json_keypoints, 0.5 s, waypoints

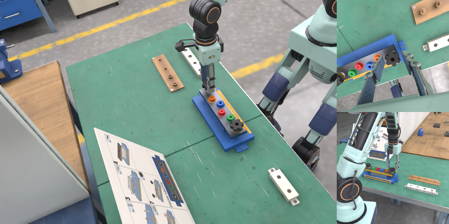R 475 -143 105, 1 0 -100, -37 -93 0, 51. Camera 927 397 841, -28 -56 -78, -79 59 -13
{"arm": {"points": [474.5, -142.9, 225.2, 488.5, -109.7, 105.3, 461.7, -175.9, 105.1]}}

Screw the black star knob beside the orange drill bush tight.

{"arm": {"points": [474.5, -143.2, 225.3, 479.2, -133.6, 105.3, 471.2, -152.4, 105.3]}}
